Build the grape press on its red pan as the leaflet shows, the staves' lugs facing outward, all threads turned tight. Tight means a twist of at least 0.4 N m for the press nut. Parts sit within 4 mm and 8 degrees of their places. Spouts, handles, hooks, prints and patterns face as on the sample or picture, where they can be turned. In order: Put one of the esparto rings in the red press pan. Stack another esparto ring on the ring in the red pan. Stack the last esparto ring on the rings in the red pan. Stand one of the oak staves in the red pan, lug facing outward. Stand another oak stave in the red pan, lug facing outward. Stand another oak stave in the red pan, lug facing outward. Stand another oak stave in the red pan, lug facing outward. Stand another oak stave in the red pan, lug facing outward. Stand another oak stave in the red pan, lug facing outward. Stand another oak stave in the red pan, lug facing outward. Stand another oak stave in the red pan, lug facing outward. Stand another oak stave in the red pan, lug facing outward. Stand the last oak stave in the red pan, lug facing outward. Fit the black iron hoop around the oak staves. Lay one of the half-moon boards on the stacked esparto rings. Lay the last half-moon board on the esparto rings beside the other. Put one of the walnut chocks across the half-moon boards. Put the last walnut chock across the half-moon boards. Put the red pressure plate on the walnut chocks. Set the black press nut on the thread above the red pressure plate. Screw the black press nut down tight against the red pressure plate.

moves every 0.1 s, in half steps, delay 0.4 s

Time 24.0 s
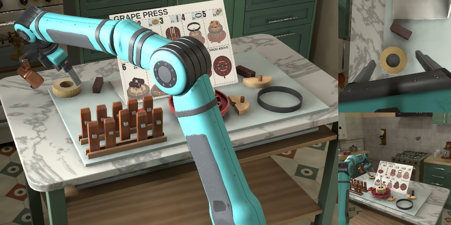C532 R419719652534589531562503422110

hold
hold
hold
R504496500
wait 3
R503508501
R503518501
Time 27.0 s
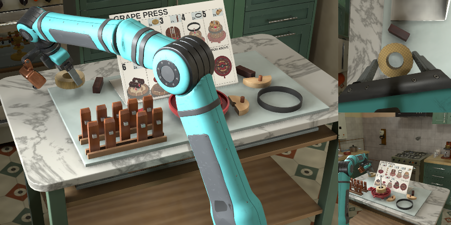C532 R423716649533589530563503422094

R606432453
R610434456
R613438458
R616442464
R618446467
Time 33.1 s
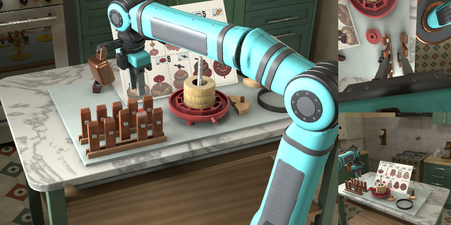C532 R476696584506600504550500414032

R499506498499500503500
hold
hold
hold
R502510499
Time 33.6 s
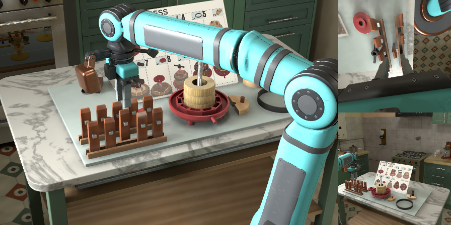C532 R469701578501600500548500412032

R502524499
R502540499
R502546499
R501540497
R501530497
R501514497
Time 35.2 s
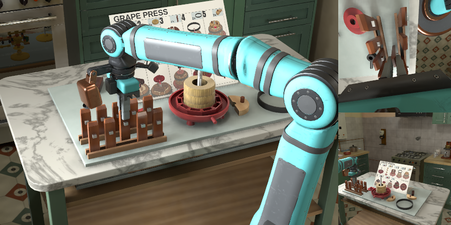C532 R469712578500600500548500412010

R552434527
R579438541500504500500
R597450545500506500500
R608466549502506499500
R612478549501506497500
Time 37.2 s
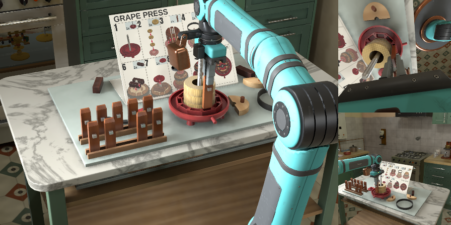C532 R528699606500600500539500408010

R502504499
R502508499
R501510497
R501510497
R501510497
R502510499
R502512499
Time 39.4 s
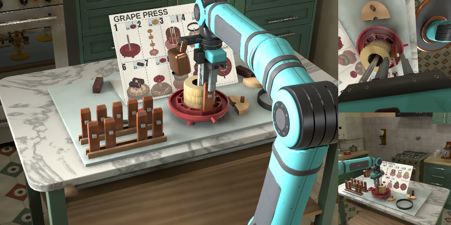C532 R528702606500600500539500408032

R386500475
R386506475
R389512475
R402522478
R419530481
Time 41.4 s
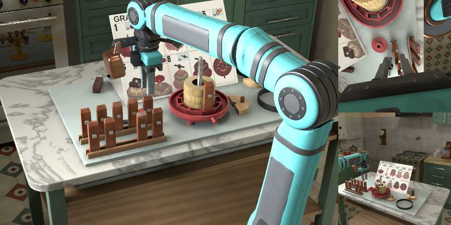C532 R484702597500600500539500408032

R502516499
hold
hold
hold
R500498500502500499468
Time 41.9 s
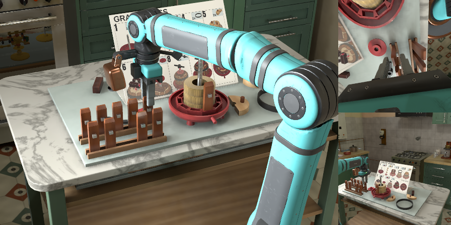C532 R484711597500600500539500408032

hold
hold
R501498497
R501488497
R501472497
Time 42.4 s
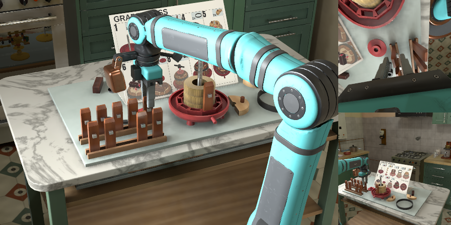C532 R485712597500600500539500408022

R512450501501506502500
R530432505501514502500
R551432508500526500500
R567444513500534500500
R578464517500540500500
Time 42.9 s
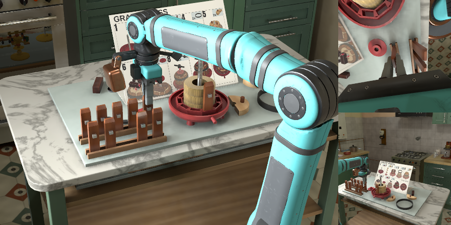C532 R484710597501600500539500408010

R583474518500542500500
R583480518499542498500
R582484517499542498500
R580492516501540497500
R574502514502536499500
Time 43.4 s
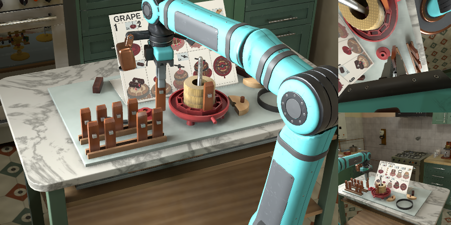C532 R496698600500600500519500402010

R557512511502530499500
R539522507500520500500
R520524503
R510518502500504500500
R504508498
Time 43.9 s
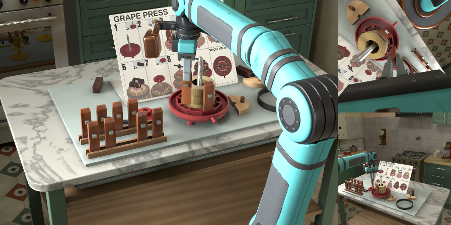C532 R514695604500600500486500401010

R502502499
hold
hold
hold
R501498497
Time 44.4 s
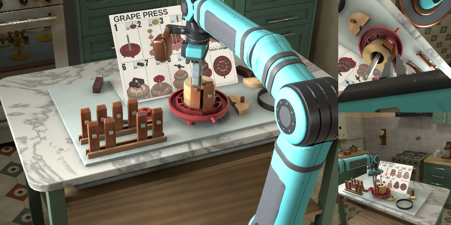C532 R519699605500600500477500403010

R501500497
R502502499
R502506499
R502508499
R501510497
R501510497
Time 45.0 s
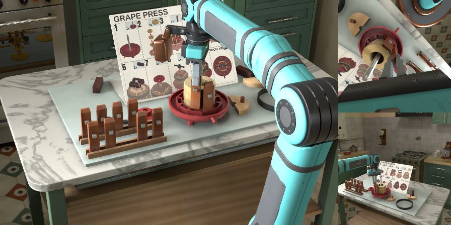C532 R519700605500600500477500403010

R501512497
R501512497
R502512499
R502510499
hold
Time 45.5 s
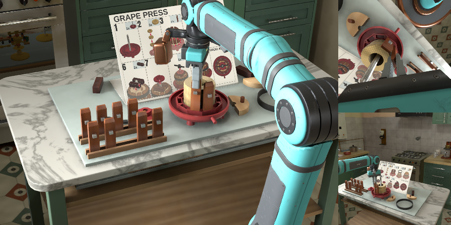C532 R519702605500600500477500403010

R501502497500500500522
hold
hold
hold
hold
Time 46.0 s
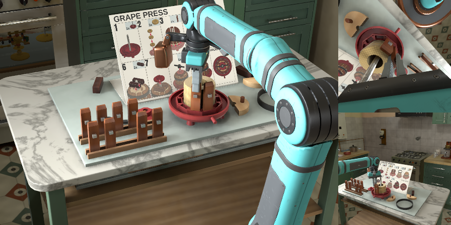C532 R520705605500600500477500403010

hold
hold
R502480499
R498462496502498499500
R487440487502492499500
R472434472500482500500
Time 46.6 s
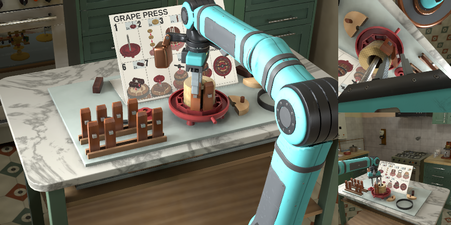C532 R520705605500600500477500403032

R455448455500470500500
R443470446500462500500
R436490440500458500500
R435498439498458501500
R435506439498458501500
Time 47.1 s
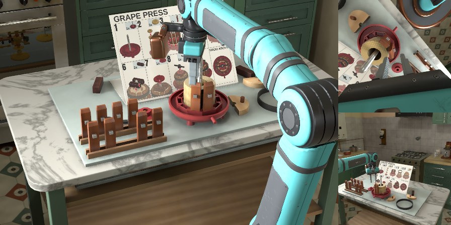C532 R516695602500600500484500401032

R435510439498458501500
R438518444500460500500
R445526449500464500500
R461532464498476501500
R478532475498486501500
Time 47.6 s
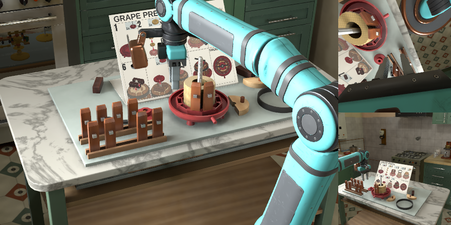C532 R502693589501600501517500401032

R492524488499494503500
R497514495
hold
R500500500500500500500
hold
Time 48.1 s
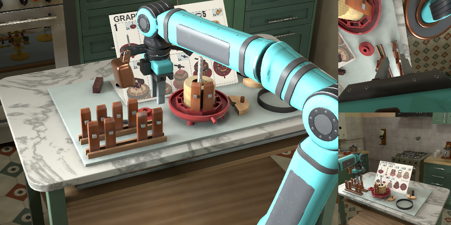C532 R492700580501600500538500407032

hold
R502510499
R502526499
R502540499
R501546497
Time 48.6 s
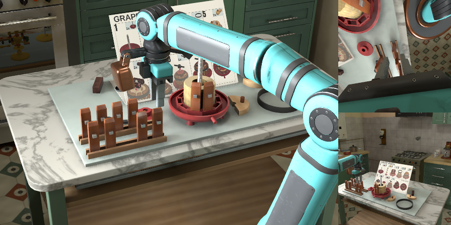C532 R491701580500600500538500408032

R501540497
R501530497
R502516499
hold
hold
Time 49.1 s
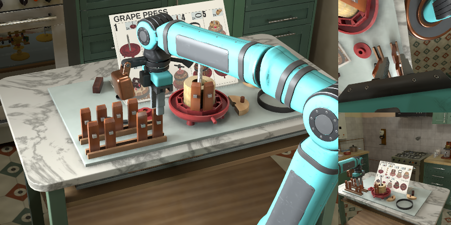C532 R491709580500600500538500408032

hold
R501498497500500500468
hold
hold
R502498499
hold
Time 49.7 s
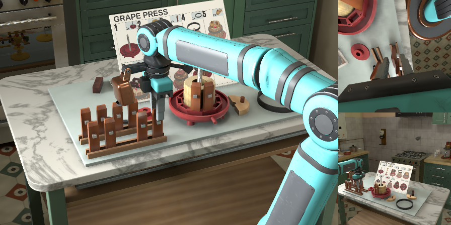C532 R492712580500600500538500408032

hold
R502488499
R501472497
R519460502500498500500
R549454509500494500500
R584458516500488500500
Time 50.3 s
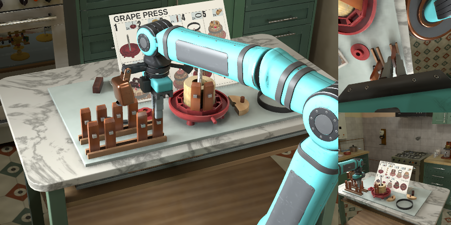C532 R492712580500600500538500408010

R603462522500480500500
R611466529499472498500
R612470535499466498500
R609474543501464497500
R605476548501460497500
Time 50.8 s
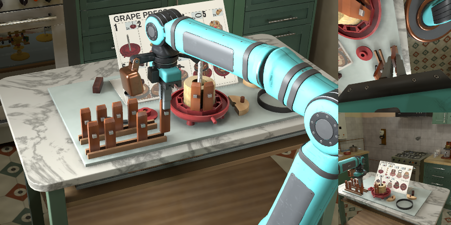C532 R499704582500600500542500409010

R594480558501458497500
R583486566501458497500
R562494574501462497500
R540506579502464499500
R517512574502472499500
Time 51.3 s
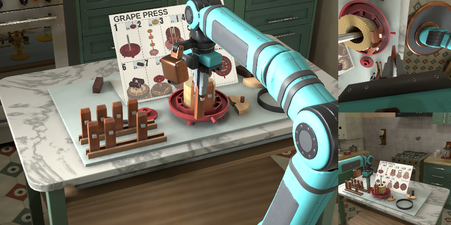C532 R524698590499600499564500423010

R502516557502482499500
R495514534
R495508516
R496504506
R498500501501500502500
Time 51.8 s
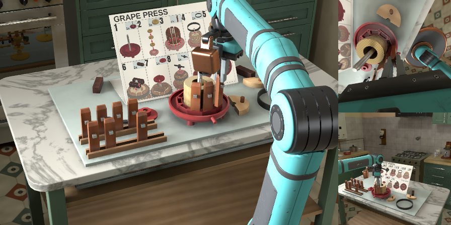C532 R536697607500600500584500445010

hold
hold
hold
R499500498
R499502498
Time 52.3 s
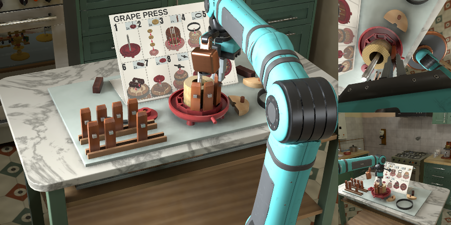C532 R535700612500600500585500448010

R499506498
R501508497
R501510497
R501510497
R502512499
R501512497
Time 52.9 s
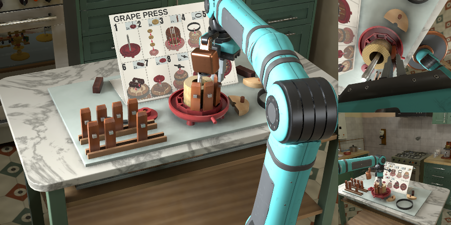C532 R535700612500600500585500448010

R499512498
R499510498
hold
R502502499500500500522
hold
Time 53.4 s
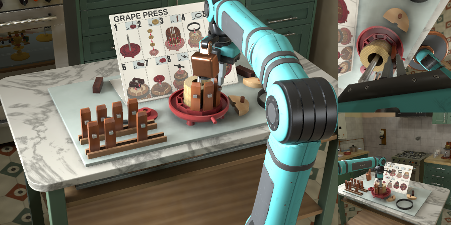C532 R535703612500600500585500448010

hold
hold
hold
hold
hold
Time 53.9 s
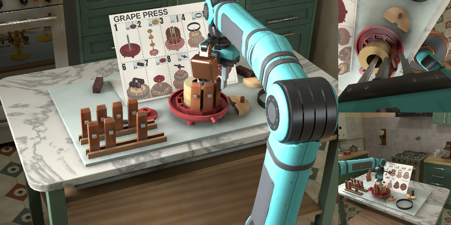C532 R535705612500600500585500448032

hold
R499480498
R496460496
R478440482500506500500
R454436467500516500500
R427450449500524500500
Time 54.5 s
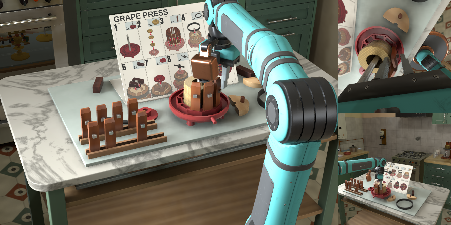C532 R535705612500600500585500448032

R409470436500530500500
R398488431501534502500
R394496428501536502500
R394502428499536503500
R395506425498534501500
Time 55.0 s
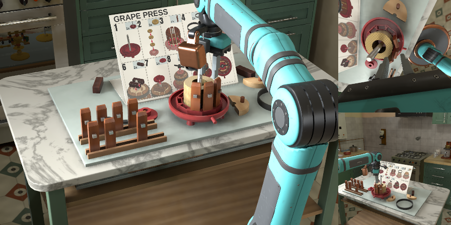C532 R526693606501600500579500439032

R396508427499534503500
R396512427499534503500
R403518432499532503500
R414526440498528501500
R438530457499520503500
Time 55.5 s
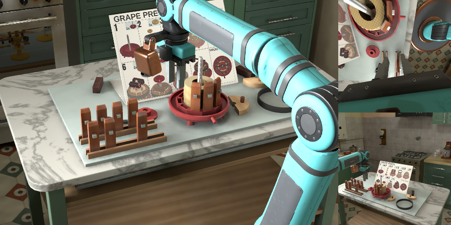C532 R502693589501600501559500420032

R462530474499512503500
R483524488499506503500
R495514494
R499506498
R501500497
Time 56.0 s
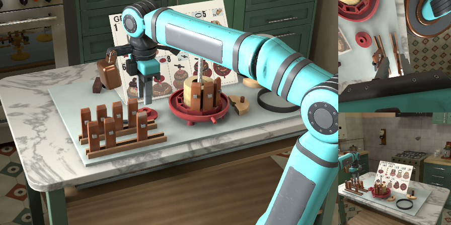C532 R482698576501600501540500409032

hold
hold
R502512499
R502526499
R502540499
R501546497
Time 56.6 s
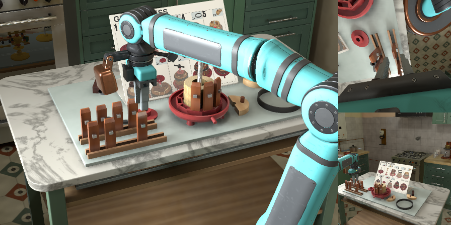C532 R481701575500600500539500408032

R501540497
R501530497
R502514499
R502506499
hold
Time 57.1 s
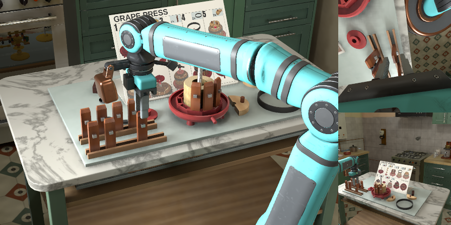C532 R481709575500600500539500408032

hold
R502498499500500500468
hold
hold
hold
R501488497
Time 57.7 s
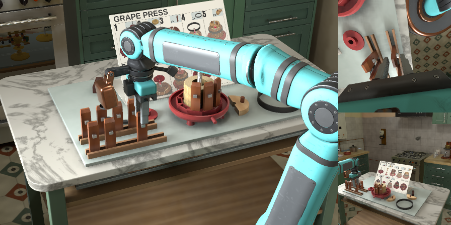C532 R481712575500600500539500408032

R501470497
R506452504500506500500
R517438516500518500500
R526442529500530500500
R534454537500538500500
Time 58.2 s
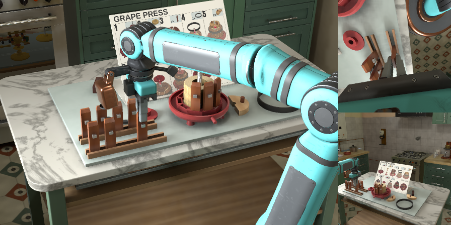C532 R481712576500600500539500408010

R537470537502542499500
R538478539502544499500
R538484539502544499500
R539486541500544500500
R539488541500544500500
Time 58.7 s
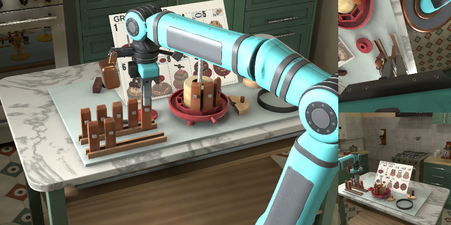C532 R485700580500600500524500403010

R539488541500544500500
R538490539501542497500
R538490539501542497500
R538492539502544499500
R539492541500544500500
